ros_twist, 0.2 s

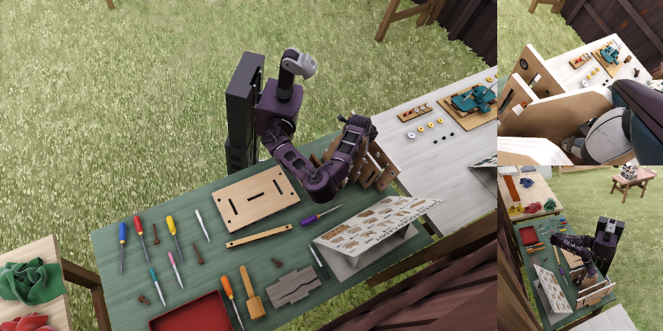R 381 -39 281, 0 0 -100, 57 82 0, 5, tips 14 27 104, 18 46 106, 1 43 104, -10 41 103, -23 41 92. Base. Camera 170 -852 1300, -14 48 -87, 95 31 1

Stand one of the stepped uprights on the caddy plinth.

twist: {linear: {x: -0.002, y: 0.002, z: 0.111}, angular: {x: 0.00, y: 0.00, z: 0.00}}
gripper: {position: 0.000}
thumb: {thumb_x: 0.000, thumb_y: 0.000, thumb_z: 0.000}
index: {index_x: 0.000, index_y: 0.000, index_z: 0.000}
middle: {middle_x: 0.000, middle_y: 0.000, middle_z: 0.000}
ring: {ring_x: 0.000, ring_y: 0.000, ring_z: 0.000}
little: {little_x: 0.000, little_y: 0.000, little_z: 0.000}
cmd_vel: {linear: {x: 0.000, y: 0.000}, angular: {z: 0.00}}
